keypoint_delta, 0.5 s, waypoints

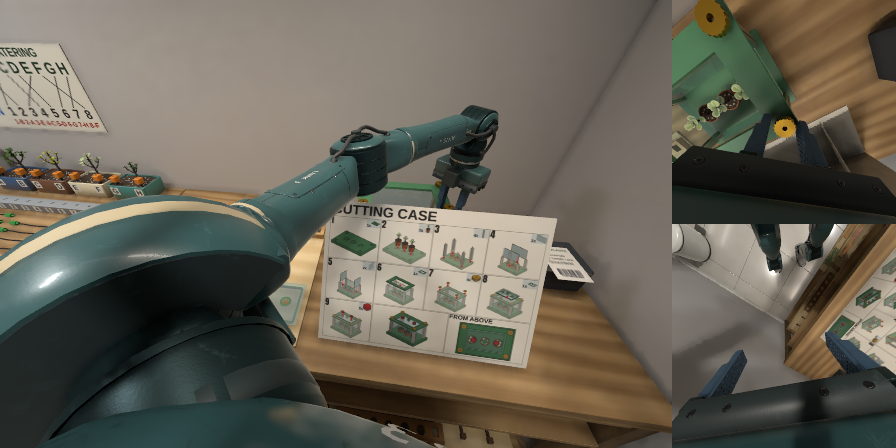R 315 160 -4, 0 100 0, -61 0 80, 110. L 290 372 539, 0 100 0, 61 0 -79, 36. Base. Head 53 38. Camera 543, 0 62 78, 100 0 0

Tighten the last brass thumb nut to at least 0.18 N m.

R500500500 L501500499519500555479500444 B500500500
